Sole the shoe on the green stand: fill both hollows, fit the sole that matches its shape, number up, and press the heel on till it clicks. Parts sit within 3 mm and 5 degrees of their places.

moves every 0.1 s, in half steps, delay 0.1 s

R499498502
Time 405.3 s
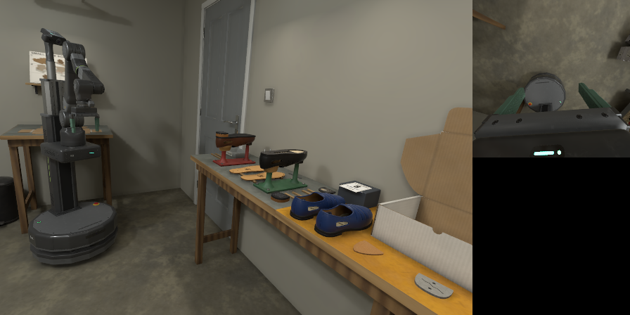C513 R300560579500600500446500416110e253452641

R499494502
R500482500e500482500
R500466500e502466500
R498452500e498456500
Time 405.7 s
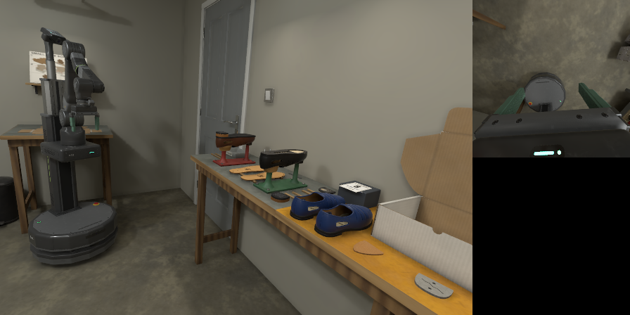C513 R301556579500600500446500416110e253449641

R499446502e495456503
R499448502e497456503
R499456502e500458500
R498460500e502458500
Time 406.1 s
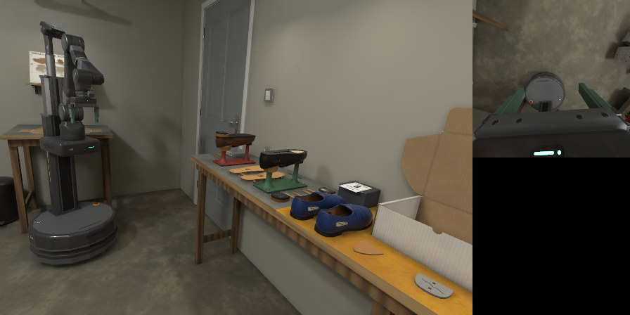C513 R300546579500600500446500416110e252439642

R498460500e501458498
R498462500e501458498
R499470502e505460497
R500484502e505476497
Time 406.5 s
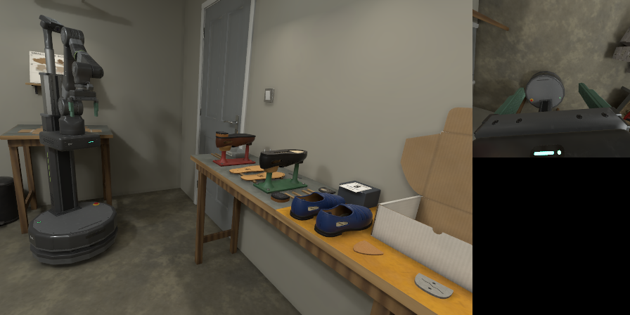C513 R300538579500600500446500416110e253431641

hold
hold
hold
hold
hold
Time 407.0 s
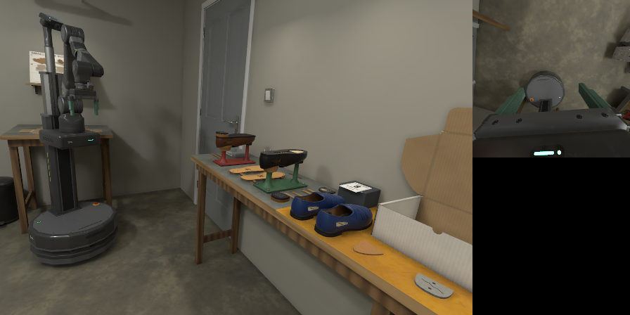C513 R301538579500600500446500416110e253430641

B501499501
B504496503
B507493506
B511489508
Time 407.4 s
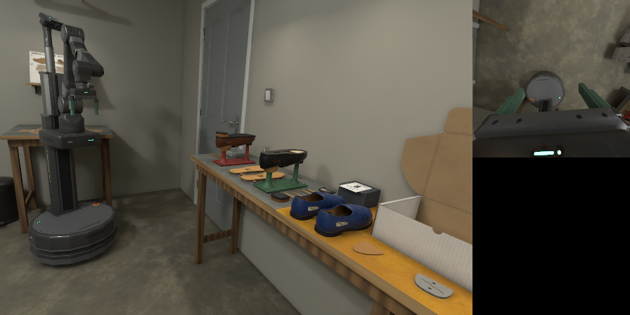C513 R302538578500600500447500415110e254430640

B514486511
B517484513
B519481515
B522478517
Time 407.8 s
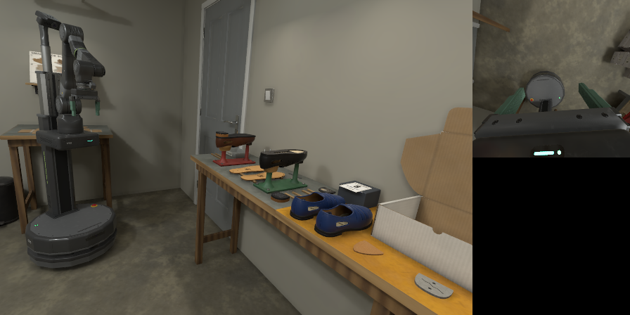C513 R307538572500600500450500413110e257430632

B526475520
B529473523
B531470525
B534468526
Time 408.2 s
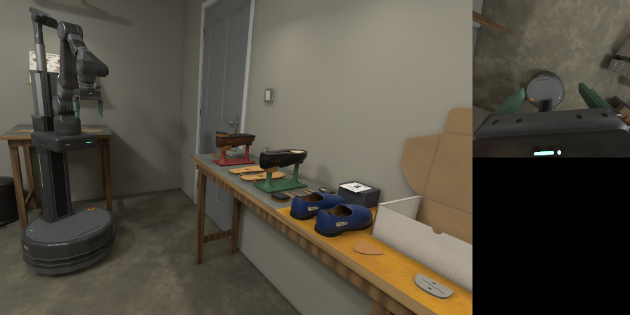C513 R319538560500600500457500410110e264430619

B536465528
B539463530
B541461532
B544459534
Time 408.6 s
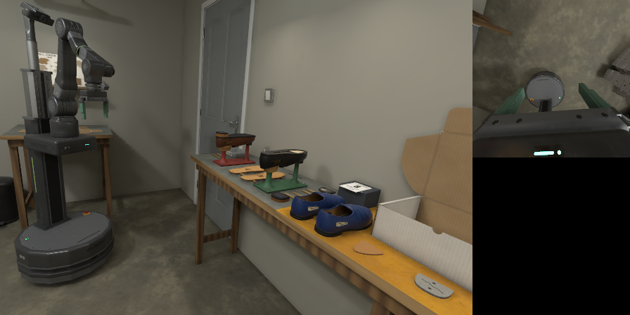C513 R333538550500600500464500407110e274430601

B546457535
B547455536
B549454538
B551453540
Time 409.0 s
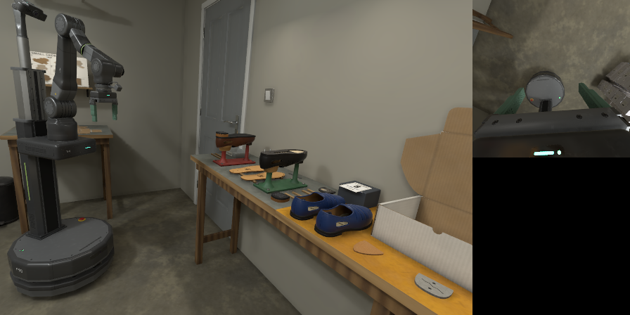C513 R353538536500600500474500403110e289430582

B552452540
B553450541
B554449542
B555448543
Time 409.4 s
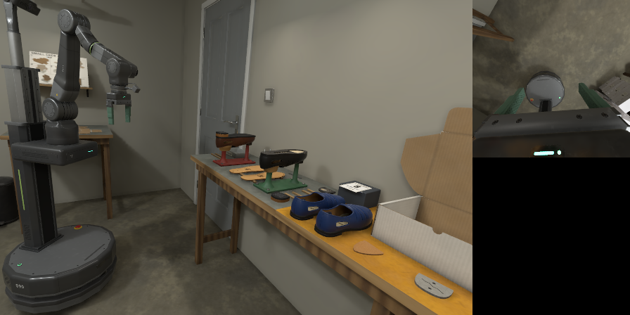C513 R377538525500600500486500401110e308430562

B556448543
B557448543
B557448543
B557447543
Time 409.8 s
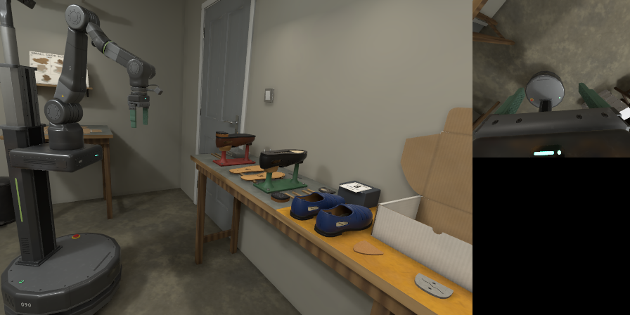C513 R403538515500600500499500400110e330430543

B557447544
B556447544
B556448543
B555449542
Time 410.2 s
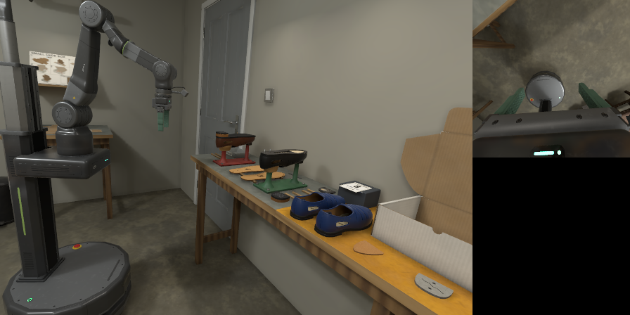C513 R431538509500600500512500401110e355430527

B555450542
B554450541
B552451540
B550453539
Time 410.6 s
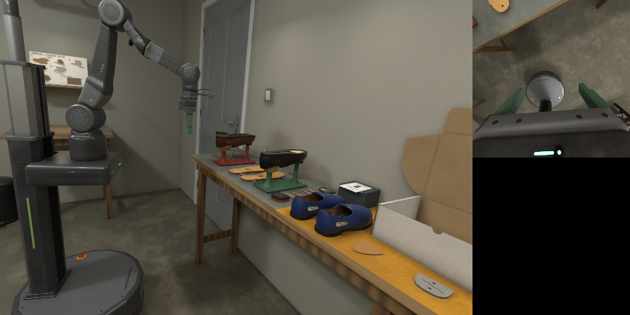C513 R458538507500600500524500403110e380430516

B549454538
B548455537
B546457535
B543459534
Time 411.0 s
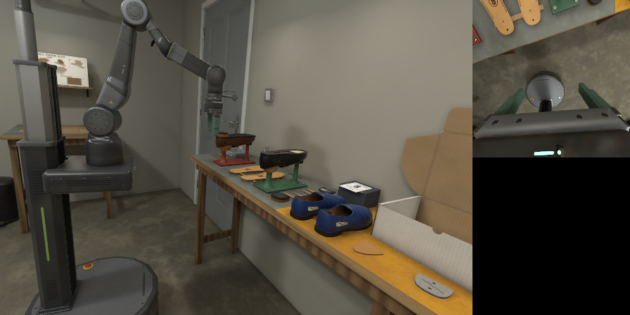C513 R482538507500600500535500406110e404430508

B541461532
B539463530
B537465528
B534467527
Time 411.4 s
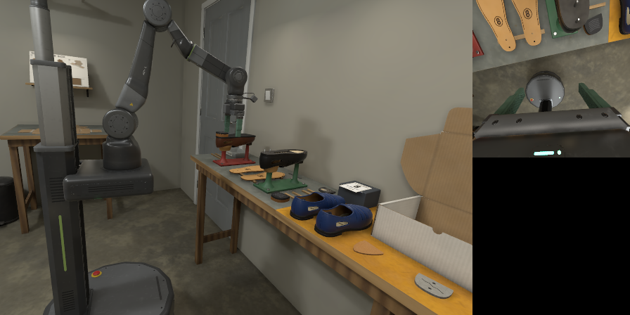C513 R502538510500600500543500410110e424430504

B531470525
B528473522
B526475520
B523478518
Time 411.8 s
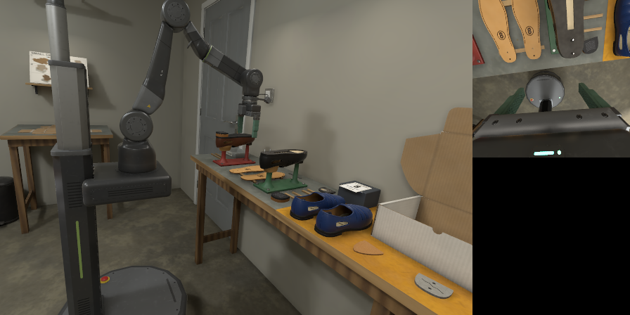C513 R518538514500600500550500413110e439430501

B520481516
B517484513
B514486511
B510489508
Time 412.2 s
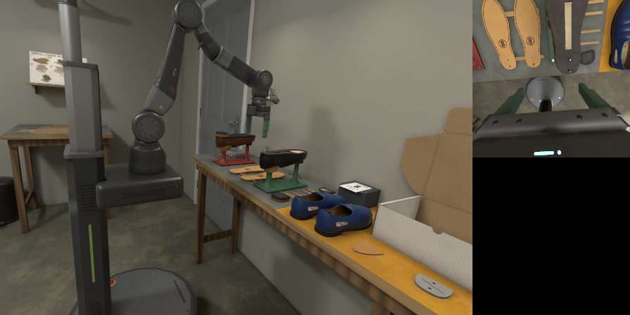C513 R526538516500600500553500415110e448430501

B507493506
B504496503
hold
hold
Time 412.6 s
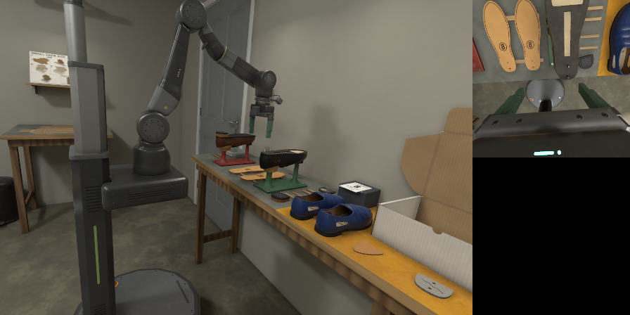C513 R528538516500600500554500416110e451430500

hold
hold
E499501
E486511
E461531
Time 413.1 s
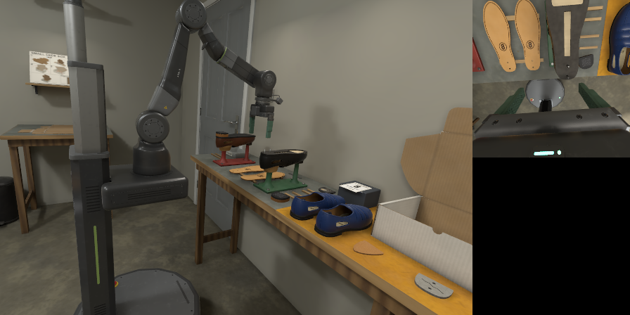C513 R528538516500600500554500416110e451430500

E437550
E429557
E444545
hold
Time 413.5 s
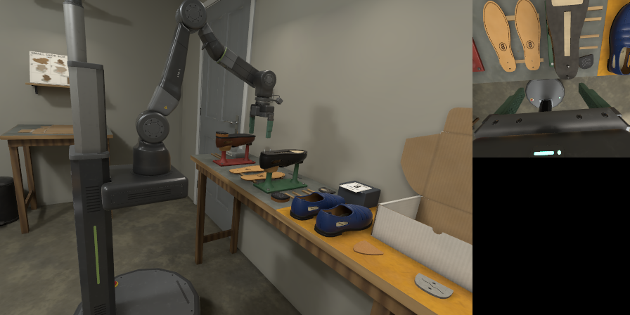C513 R528538516500600500553500416110e451430500

hold
hold
hold
hold
hold
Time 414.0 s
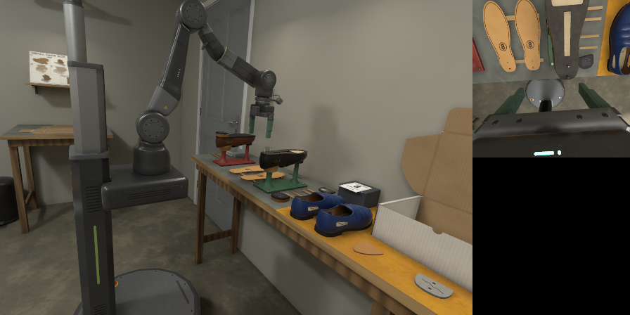C513 R528538516500600500554500416110e451430500

hold
B500494500
B500480500
B500464500
B500452500
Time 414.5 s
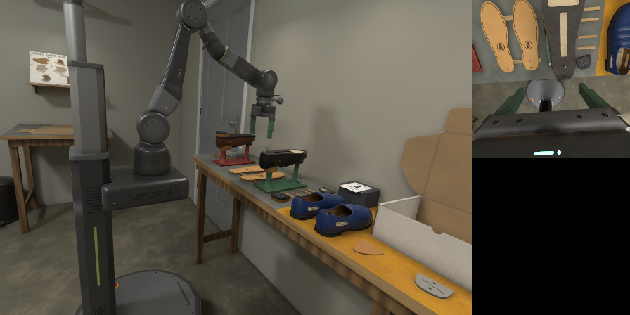C513 R533538508500600500554500416110e455430494

B500449500
B500454501
B500466501
B500484500
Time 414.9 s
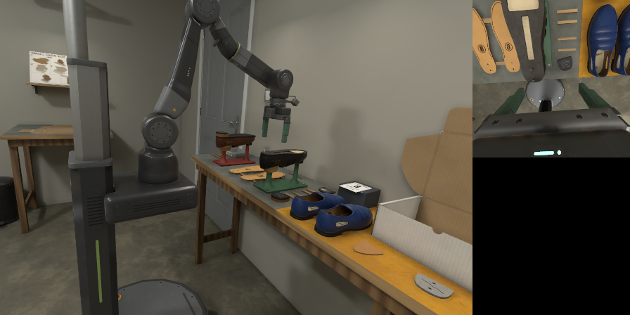C513 R542538493500600500554500416110e465430478

hold
hold
hold
hold
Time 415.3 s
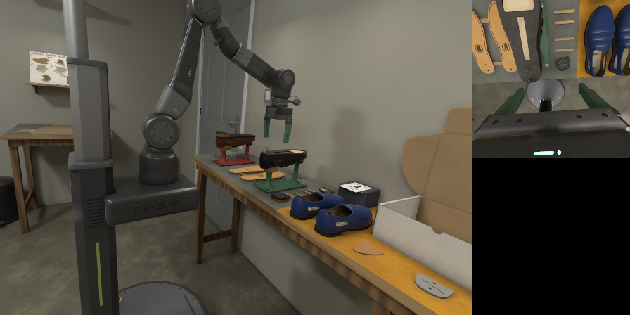C513 R542538494500600500554500416110e466430477

hold
hold
hold
R510506480500498500480
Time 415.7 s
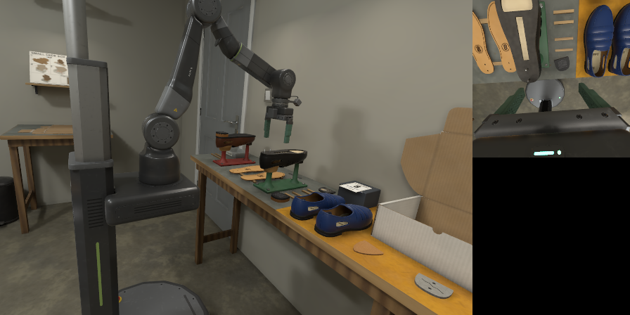C513 R543538493500600500554500416110e466430477

R524512458500492500500
R539520439500482500500
R547524426500472500500
R550526418500466500500
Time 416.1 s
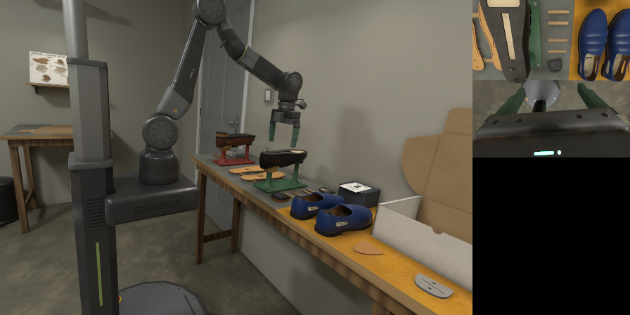C513 R552542480499600500566501425090e473432475

R551526416498464499500
R551526416498464499500
R550526418499464497500
R550524418501464498500
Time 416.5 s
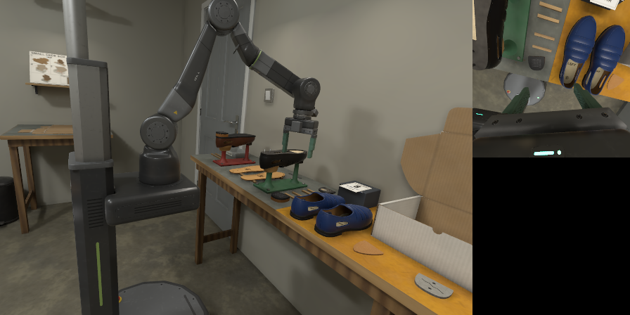C513 R561548464500600500582500442090e485437470

R551524419498464499500
R551526419498464499500
R550526418498464499500
R550524418500464500500
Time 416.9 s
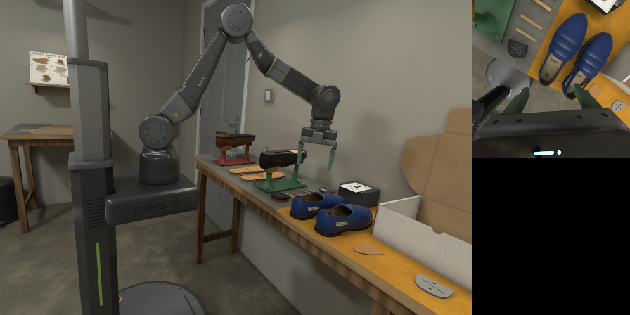C513 R574554444500600500595500469090e497444463

R550524418500464500500
R550526418499464497500
R550526418499464497500
R549528420498464499500
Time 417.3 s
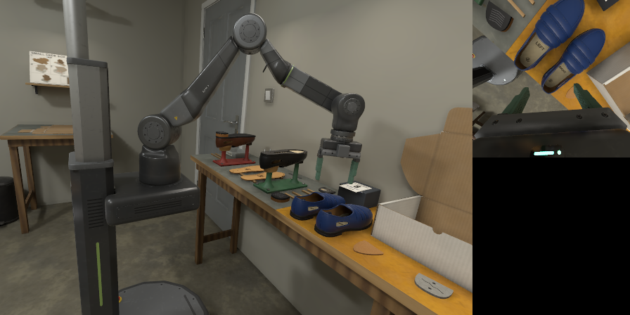C513 R585560427500600500600500495090e508454454

R550530421498466499500
R548536424500466500500
R546542425501464498500
R542552430499466497500
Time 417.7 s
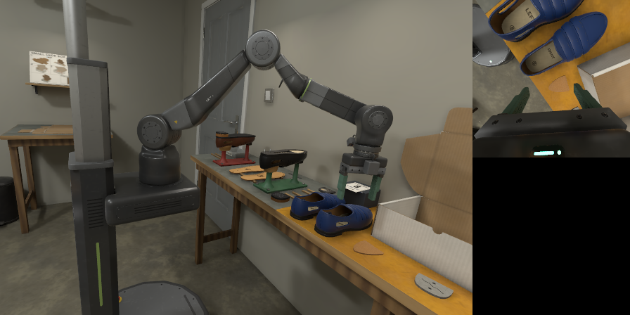C513 R596569410500600501598500521090e519467445

R536558440498470499500
R524554463498480499500
R510544480
R502524494499498497500
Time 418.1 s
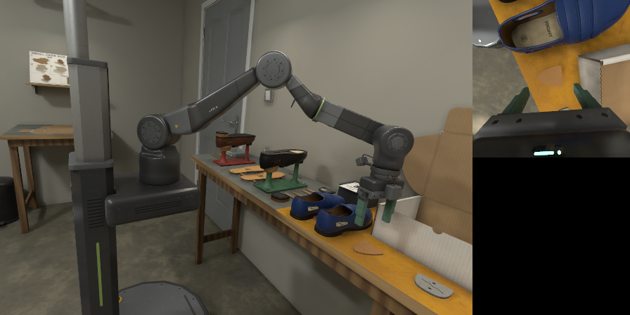C513 R601579403500600500595500533090e525479440

hold
R498498503500500500500
hold
R497498501
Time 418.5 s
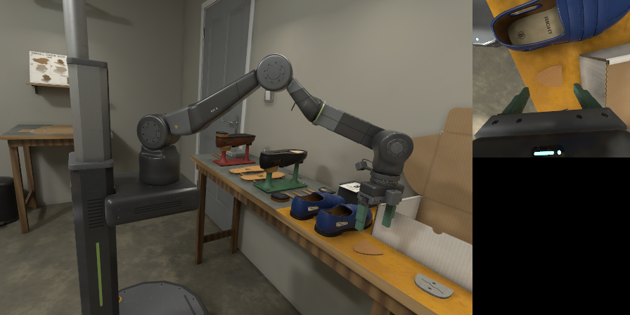C513 R601580403500600500594500533090e526480439

hold
hold
R496496502
R494496501
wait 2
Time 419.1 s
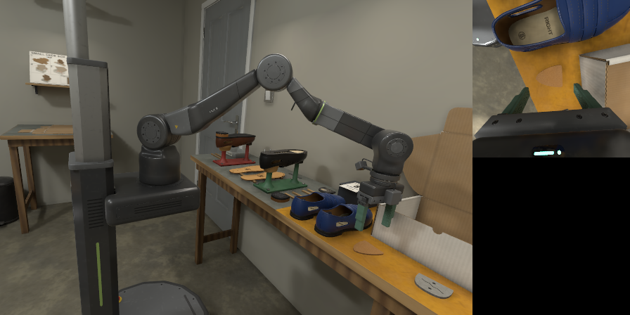C513 R600580403500600500594500533090e526479439

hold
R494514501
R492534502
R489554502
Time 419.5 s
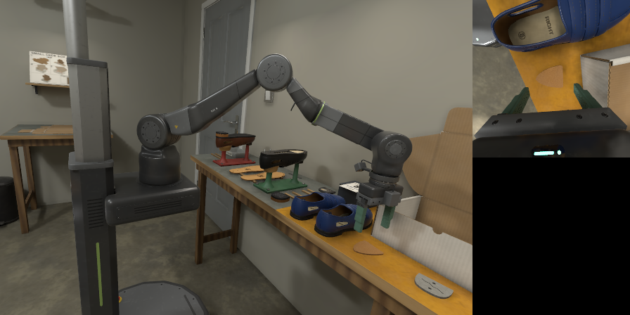C513 R600583403500600500594500533090e526481439

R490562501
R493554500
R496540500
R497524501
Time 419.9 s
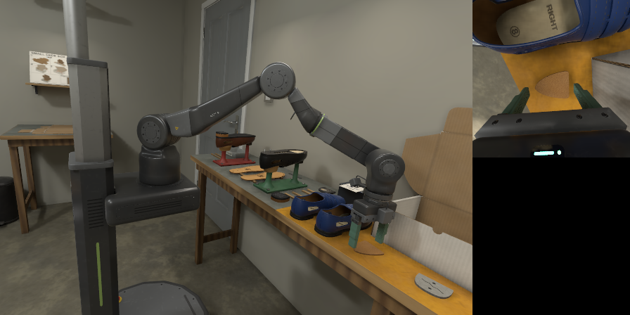C513 R599595403500600500594500533090e529486438

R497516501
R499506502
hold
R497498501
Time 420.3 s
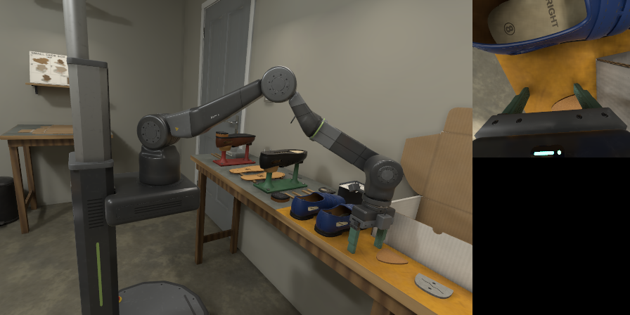C513 R599597403500600500594500533090e529488438

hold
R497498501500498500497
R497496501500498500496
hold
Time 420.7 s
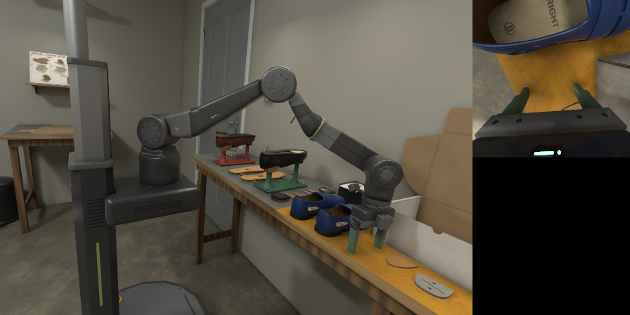C513 R599597403500600500594500534090e529488438

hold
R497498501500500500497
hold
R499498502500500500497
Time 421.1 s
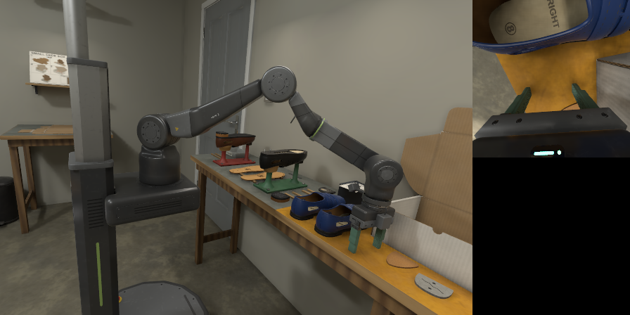C513 R599597403500600500594500534080e529488438

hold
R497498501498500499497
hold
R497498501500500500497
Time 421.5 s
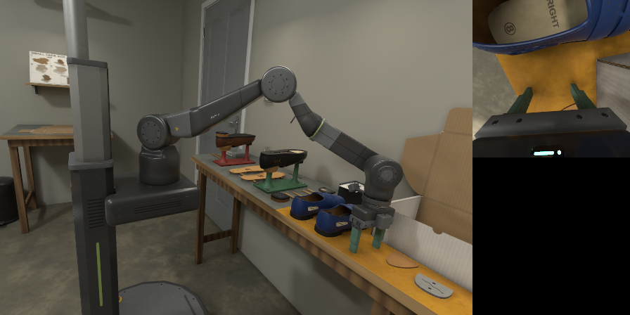C513 R599597403500600500594500534074e529487438

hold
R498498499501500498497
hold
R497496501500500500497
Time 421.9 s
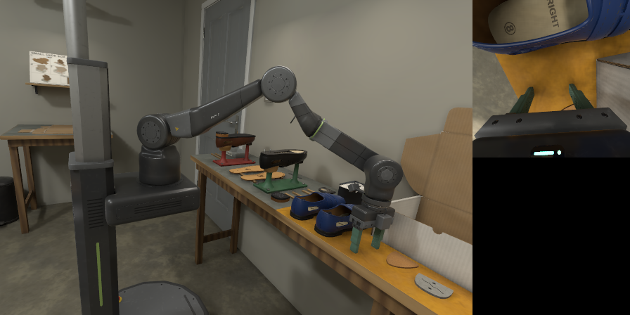C513 R599597403500600500594500534071e529487438

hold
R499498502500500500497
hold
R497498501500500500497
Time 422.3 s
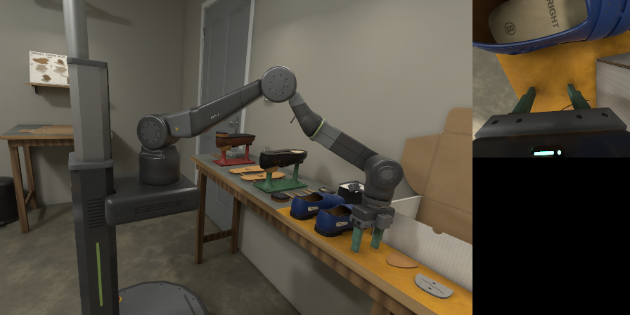C513 R599597403500600500594500534062e529488438

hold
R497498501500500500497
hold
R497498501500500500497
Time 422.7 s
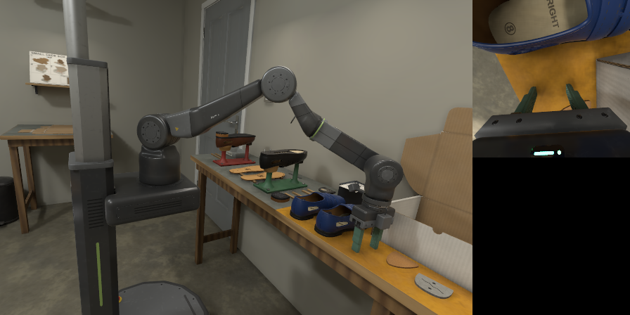C513 R599597403500600500594500534059e529488438

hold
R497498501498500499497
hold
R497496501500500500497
